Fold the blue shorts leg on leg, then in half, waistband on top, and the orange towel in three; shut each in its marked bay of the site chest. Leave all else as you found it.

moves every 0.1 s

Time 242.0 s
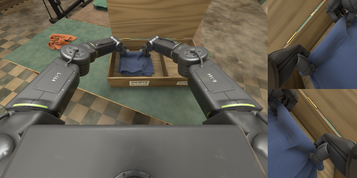C563 R520634401499600503473497596003t514525604i518542606m503540606r489539603l477540592e555565311 L480634400501600503475503403002t513475604i518460605m503461606r489461603l477460592e444564312 E500562

R500505498495500499500 L500505499495500501500
hold
hold
L499502497
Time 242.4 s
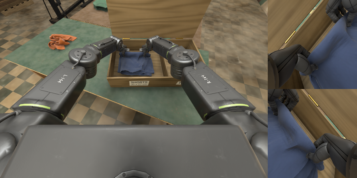C562 R520634401500600500473500596003t514525604i518542606m503540606r489539603l477540592e549568311 L480634401500600500475500403002t513475604i518460605m503461606r489461603l477460592e450567311 E500562

hold
hold
Rt505546472i496472483m502485491r500499499 Lt507456473i496526483m502514491l499500500
Rt503534484i498485493m501498497r499509502l497509502 Lt504467485i498512493m500501497r498491502l496491502
Rt499501500i500512501m500522501r498527502l496524502 Lt500499501i500486502m499477502r498477503l496474502
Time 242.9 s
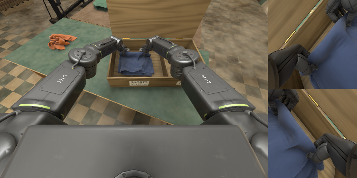C562 R520634401500600500473500596004t514526604i518543606m503541606r489541603l476541592e548568311 L480634401500600500475500403003t513475604i518459605m503460606r489459603l476458593e450567311 E500562

Rt498475500i500535500m500536500r498536500l499537498 Lt500525501i501464501m500463500r499464500l499464498
Rt498468500i499532499m500532499r500527498l503531496 Lt500532501i499466500m501467500r501469498l503473497
R500499497t499466498i499533496r502514498 Lt500534497i498469496m501481498r502481497l502484496
Rt500476496i499513498m500510499r502509498 Lt500524496i499488498m501490499r502491498l502491497
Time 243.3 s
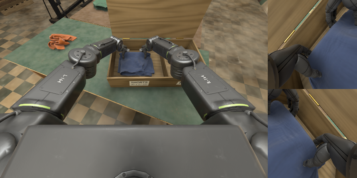C563 R520635401500600499473500596064t512500605i518578606m503576606r488575603l476579590e549568311 L480635400500600500475500403064t513499605i518422606m503423606r489423603l475423591e450567311 E500562

Rt500485496i500503500l501503499 Lt500516495i500497499r501496499
Rr501504499 Lm500497500
Rt500505501 Lt500502499
Rt500510503i500499500 Lt500498501
